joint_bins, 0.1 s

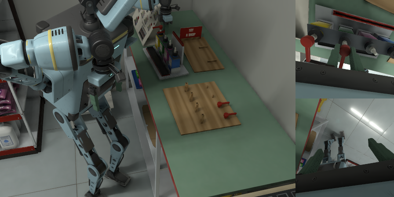R joints 1 137 46 113 -42 88 -131, 356 -244 429, 0 0 -100, 0 -100 0, 110. L joints 113 142 -87 121 90 -95 30, 73 620 198, 1 2 -100, 78 -62 0, 24. Torso joints 466. Base. Camera 888 -787 1091, -42 62 -67, 83 56 0

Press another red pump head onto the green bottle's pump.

128 128 128 128 128 128 128 255 128 128 126 128 127 129 128 3 128 128 128 128
